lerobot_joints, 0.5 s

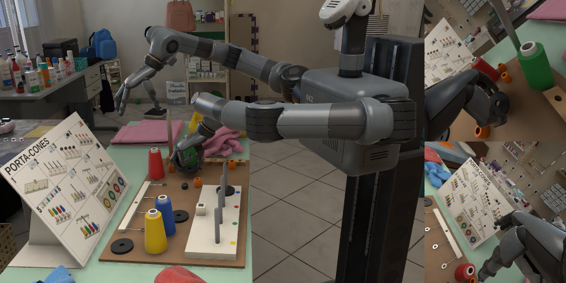R joints 71 87 -49 92 -94 73 -156, 600 -297 271, 0 0 -100, 100 0 0, 96, tips 17 -13 122, 29 106 123, 6 107 125, -18 107 121. L joints 96 0 -79 69 -124 73 -101, 454 -281 52, 1 0 -100, -96 28 -1, 52, tips 17 -11 124, 26 -79 124, 6 -79 124, -13 -41 60. Torso joints 559. Camera 749 888 623, -29 -88 -37, -95 32 -3
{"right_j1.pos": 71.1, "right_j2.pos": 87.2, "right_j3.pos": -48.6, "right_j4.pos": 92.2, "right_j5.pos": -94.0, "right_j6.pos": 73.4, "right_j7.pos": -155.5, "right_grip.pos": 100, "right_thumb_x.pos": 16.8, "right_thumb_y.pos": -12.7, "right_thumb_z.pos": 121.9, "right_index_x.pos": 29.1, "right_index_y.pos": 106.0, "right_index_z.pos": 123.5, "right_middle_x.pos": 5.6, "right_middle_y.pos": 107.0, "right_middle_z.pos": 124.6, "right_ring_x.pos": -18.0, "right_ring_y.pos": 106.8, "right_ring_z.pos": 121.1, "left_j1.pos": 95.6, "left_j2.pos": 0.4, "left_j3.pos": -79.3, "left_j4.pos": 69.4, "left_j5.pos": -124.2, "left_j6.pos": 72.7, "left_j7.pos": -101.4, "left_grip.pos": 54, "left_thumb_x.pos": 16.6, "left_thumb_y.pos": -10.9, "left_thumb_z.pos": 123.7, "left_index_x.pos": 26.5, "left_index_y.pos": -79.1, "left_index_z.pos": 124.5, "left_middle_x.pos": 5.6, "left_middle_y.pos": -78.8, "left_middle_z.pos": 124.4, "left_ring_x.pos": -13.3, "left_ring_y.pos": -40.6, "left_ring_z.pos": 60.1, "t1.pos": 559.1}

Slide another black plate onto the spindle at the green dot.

{"right_j1.pos": 71.1, "right_j2.pos": 87.2, "right_j3.pos": -48.5, "right_j4.pos": 92.2, "right_j5.pos": -94.1, "right_j6.pos": 73.5, "right_j7.pos": -155.5, "right_grip.pos": 100, "right_thumb_x.pos": 16.8, "right_thumb_y.pos": -12.7, "right_thumb_z.pos": 121.9, "right_index_x.pos": 29.1, "right_index_y.pos": 105.9, "right_index_z.pos": 123.5, "right_middle_x.pos": 5.6, "right_middle_y.pos": 107.0, "right_middle_z.pos": 124.6, "right_ring_x.pos": -18.0, "right_ring_y.pos": 106.8, "right_ring_z.pos": 121.1, "left_j1.pos": 96.0, "left_j2.pos": 23.2, "left_j3.pos": -76.3, "left_j4.pos": 94.4, "left_j5.pos": -119.3, "left_j6.pos": 76.9, "left_j7.pos": -101.3, "left_grip.pos": 39, "left_thumb_x.pos": 16.8, "left_thumb_y.pos": -16.9, "left_thumb_z.pos": 123.6, "left_index_x.pos": 26.5, "left_index_y.pos": -76.2, "left_index_z.pos": 124.0, "left_middle_x.pos": 5.6, "left_middle_y.pos": -76.2, "left_middle_z.pos": 123.9, "left_ring_x.pos": -13.2, "left_ring_y.pos": -40.7, "left_ring_z.pos": 60.0, "t1.pos": 559.0}
